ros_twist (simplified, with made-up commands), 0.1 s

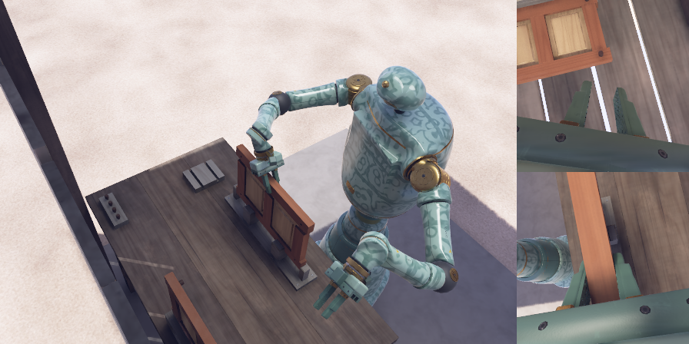R 484 -6 1145, -11 48 -87, 97 24 1, 28. L 556 511 1265, 79 33 -52, -10 90 42, 30. Base. Camera 936 914 2388, -26 -61 -75, -94 35 4

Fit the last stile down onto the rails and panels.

right_twist: {linear: {x: 0.000, y: 0.000, z: 0.000}, angular: {x: 0.00, y: 0.00, z: 0.00}}
right_gripper: {position: 0.017}
left_twist: {linear: {x: 0.000, y: 0.000, z: 0.000}, angular: {x: 0.00, y: 0.00, z: 0.00}}
left_gripper: {position: 0.030}
cmd_vel: {linear: {x: 0.000, y: 0.000}, angular: {z: 0.00}}
